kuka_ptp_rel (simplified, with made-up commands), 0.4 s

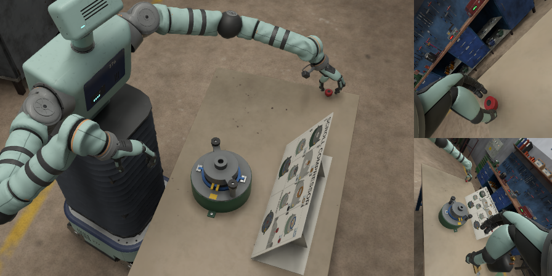R joints 71 83 -15 114 142 -106 39, 436 -241 381, 0 0 -100, 64 77 0, 55, tips 12 5 105, 18 72 105, 3 73 106. L joints 59 59 -42 39 82 -51 25, 654 557 32, 0 0 -100, -94 -35 0, 37, tips 13 -16 104, 18 -64 105, 3 -66 105. Torso joints 191. Base. Camera 980 -699 1367, -35 50 -79, 84 54 -4

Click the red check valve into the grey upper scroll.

R: GRIP(55.1)
L: PTP_REL {A1 -0.04, A2 -1.18, A3 0.17, A4 -2.04, A5 0.00, A6 1.24, A7 -1.75}
L: GRIP(38.6)
L: SET_thumb({thumb_x 0.1, thumb_y 3.6, thumb_z 0.1})
L: SET_index({index_x 0.0, index_y -1.0, index_z 0.0})
L: SET_middle({middle_x 0.0, middle_y 1.1, middle_z -0.4})
